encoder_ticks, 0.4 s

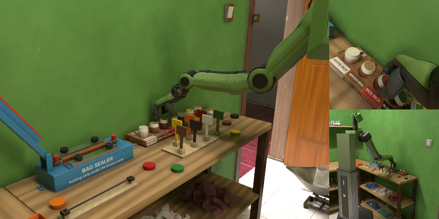R joints 32 3 57 -52 4, 661 -186 851, 0 0 -100, 100 -7 0, 34, tips 15 21 124, 24 69 125, 7 70 125, -10 43 56. Torso joints 814. Base. Camera 75 961 1320, 43 -85 -30, -89 -46 1
2407,2078,2696,1462,2089,34,15,21,124,24,69,125,7,70,125,-10,43,56,814,0,0,2048

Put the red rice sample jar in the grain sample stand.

2407,2078,2694,1464,2089,45,15,14,124,23,77,125,7,77,125,-10,43,57,814,0,0,2048
